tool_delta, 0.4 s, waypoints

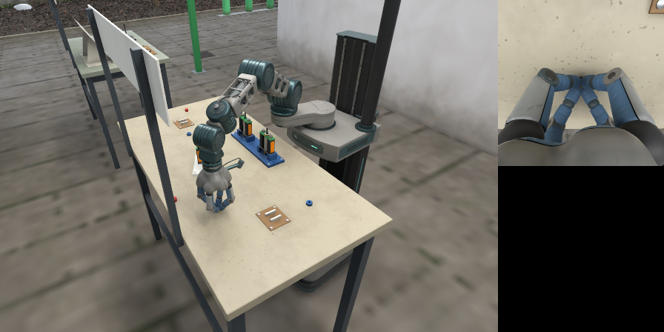R -123 711 774, 0 100 0, -24 0 -97, 6, tips 0 -12 155, 12 0 154, 0 13 155, -12 0 154. Base. Camera 732, -1 58 81, 100 2 0

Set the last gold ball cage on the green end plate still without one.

R506483480500500500494t500508495i487500492m500486491r513500492
